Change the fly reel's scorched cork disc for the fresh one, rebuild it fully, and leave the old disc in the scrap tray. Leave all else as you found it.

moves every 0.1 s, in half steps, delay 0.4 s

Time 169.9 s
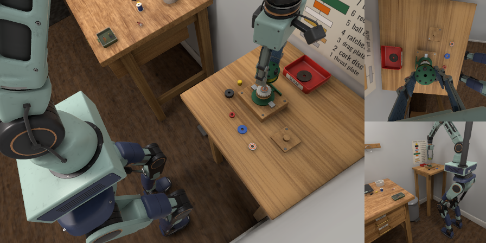C562 R534627347500600500439500421056e460513327

R500538500
R500550500
R500552500
R500552500
R500536500
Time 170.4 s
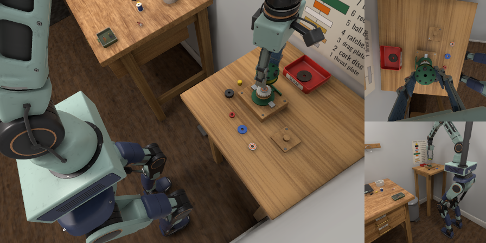C562 R534629346500600500439500421056e461514328

R500522500
R500508500
hold
hold
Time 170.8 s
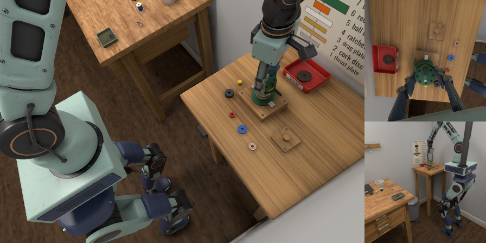C562 R534640347500600500439500421056e465518330

R500500500500500500510
hold
hold
hold
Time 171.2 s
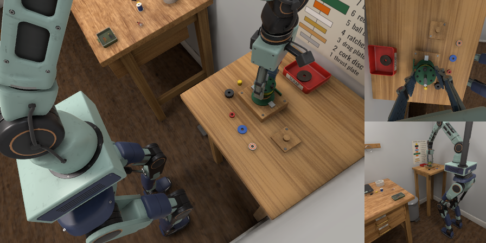C562 R534643346500600500439500421056e466519330

R500498500
R500486500
R500470500
R500442500
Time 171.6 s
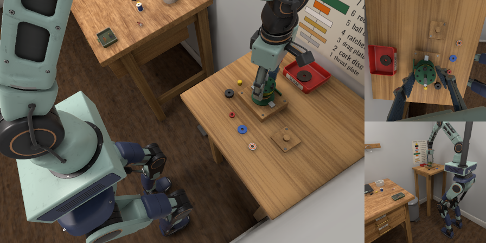C562 R534643347500600500439500421066e466519330

R499420499
R499416493
R493428482
R483458455
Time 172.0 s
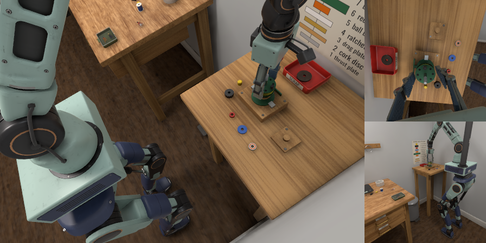C562 R534640346500600500439500421066e465518330

R475484426501500501466
R468498405
R465506399
R464526401
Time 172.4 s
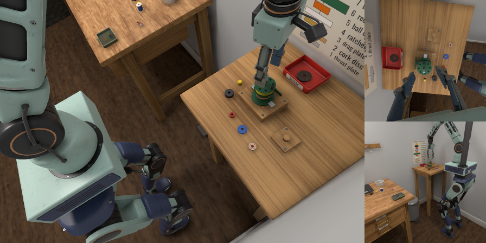C562 R533623345501600500439500421066e458511326

R468548408
R478574429
R483594452
R492600477
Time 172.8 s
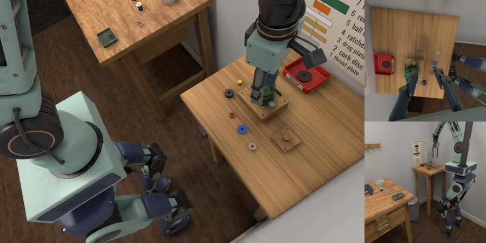C562 R527621326500600501439501421043e452505317

R496596490
R500572497
R500548500
R500524500499500499500
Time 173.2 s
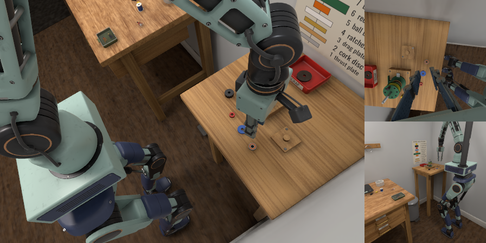C562 R522636310500600501439501421032e457507312

R500512500
hold
hold
hold
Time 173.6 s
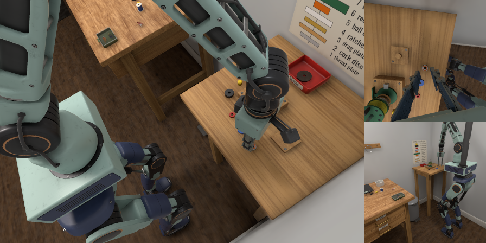C562 R521653309500600500439500421032e467514314

hold
R501512499
R504524499
R504530499
R503528497
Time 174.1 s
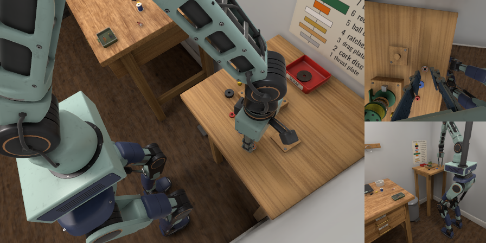C562 R521654309500600500439500421032e468514314

R501516499
hold
hold
R500500500500500500482
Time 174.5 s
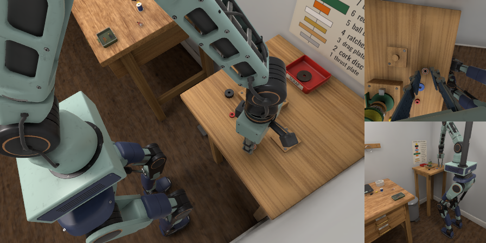C562 R522658309500600500439500421032e471517314

hold
hold
hold
hold
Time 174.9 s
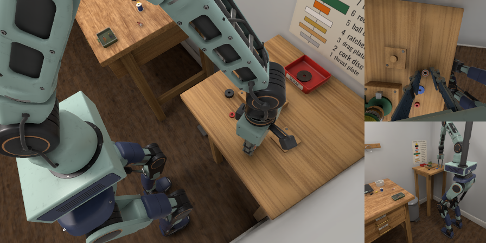C562 R522660308500600500439500421032e472518314

hold
R500500500500500500490
hold
hold
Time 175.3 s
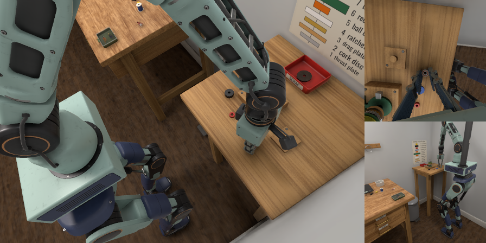C562 R522661308500600500439500421021e472518314

hold
hold
R500488500
R500474500
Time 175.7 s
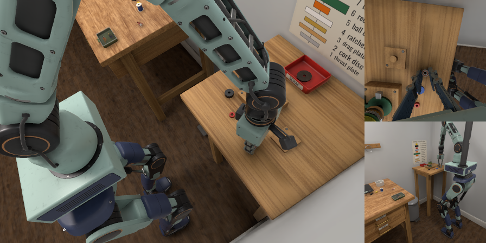C562 R522661308500600500439500421021e472518314

R500452500
R500432500
R500412500
R500402503
R504400513
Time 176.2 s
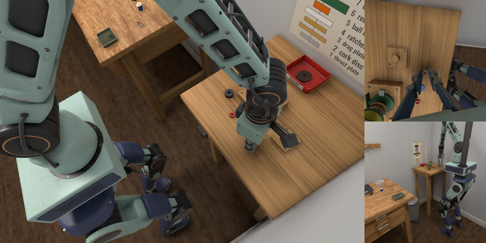C562 R522657308500600500439500421021e470517314

R508406525
R518422550
R522442571
R528466588
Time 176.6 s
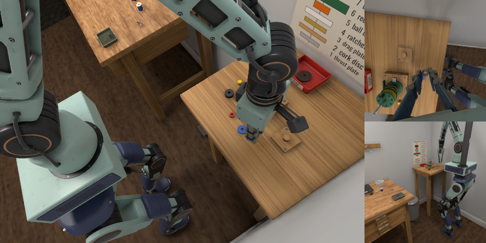C562 R522637309500600500439500421021e459508313

R532484595
R532496595
R531502588
R522506571
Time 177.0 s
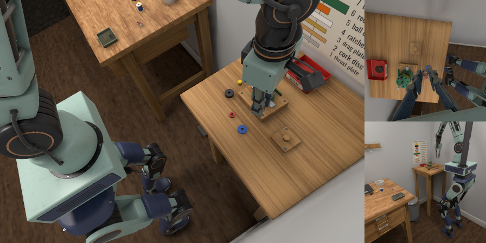C562 R526622321500600500439500421021e452504315

R517512551
R508518528
R504520513
R500514503
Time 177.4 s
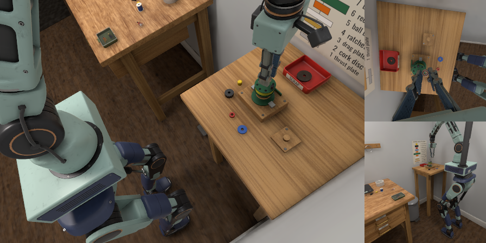C562 R532621341499600499439499421021e456509323

hold
hold
hold
R501504501
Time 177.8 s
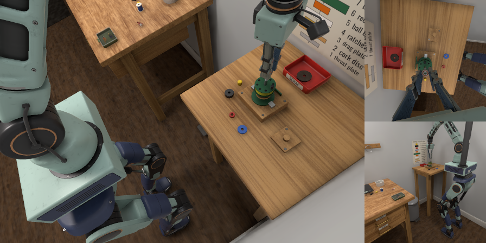C562 R534624346500600500439500421021e459512327

R500508503
R500510503
R499510501
hold
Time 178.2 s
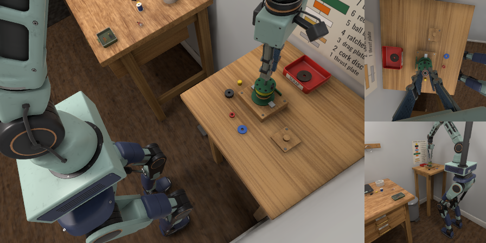C562 R534625346500600500439500421021e459512327

hold
hold
R500510500
R500522500
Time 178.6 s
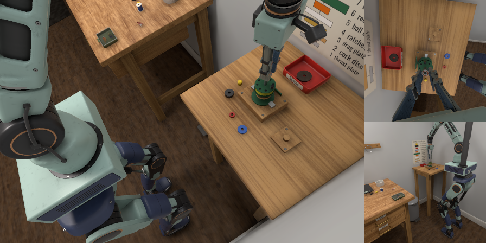C562 R534627347500600500439500421021e460513327

R500538500
R500544500
R500536500
R500524500
R500510500
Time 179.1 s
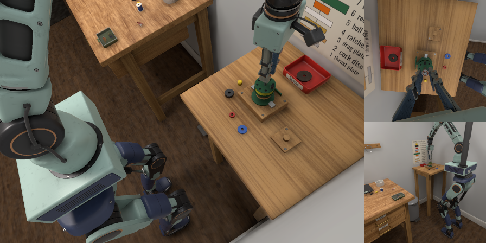C562 R534629347500600500439500421021e461514328

hold
R500500500
hold
hold
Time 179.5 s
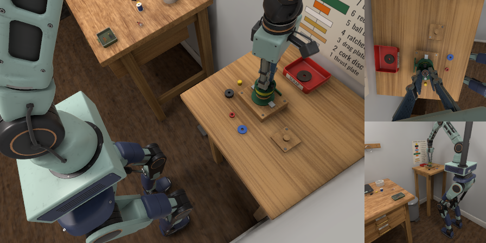C562 R534637347500600500439500421021e464517329

hold
R500500500500500500510
R500500500500500500509
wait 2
R500494500
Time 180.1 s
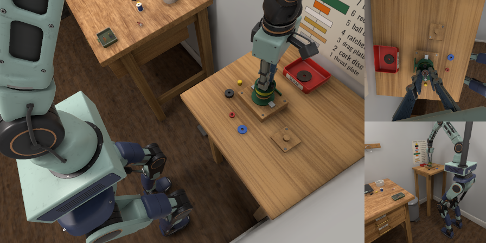C562 R534637347500600500439500421021e464517329

R500482500
R500460500
R500436500
R494432491
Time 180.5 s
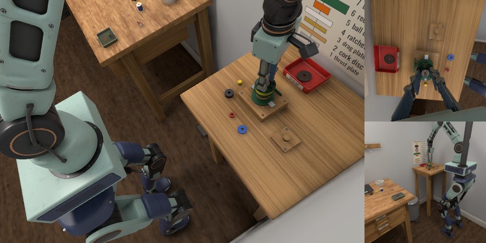C562 R534637347500600500439500421030e464517329

R485444479
R468470459500500500509
R449492438
R439518428
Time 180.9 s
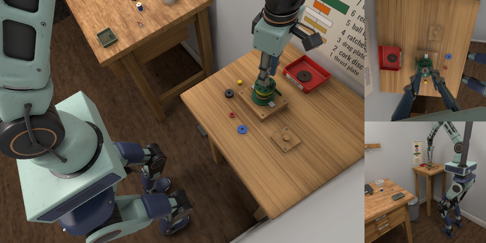C562 R534629347500600500439500421030e461514328

R441542429
R452568440
R468588459
R480598477
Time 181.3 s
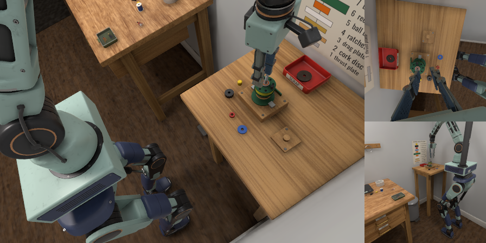C562 R527621338501600500439500421038e453507322

R493594490
R497576497
R500556500
R500530500
